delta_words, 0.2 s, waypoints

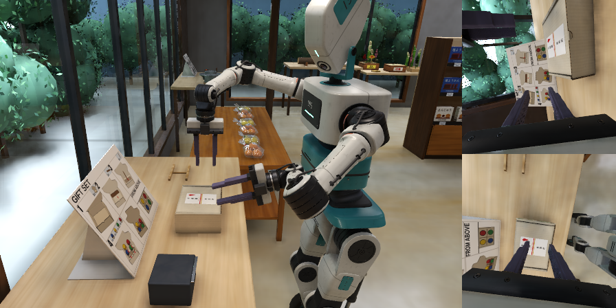R -87 495 1158, 0 100 0, 100 0 1, 50. L -34 532 979, -97 26 0, 26 97 0, 50. Base. Camera 703, 1 37 93, 100 -1 0

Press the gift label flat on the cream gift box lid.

done
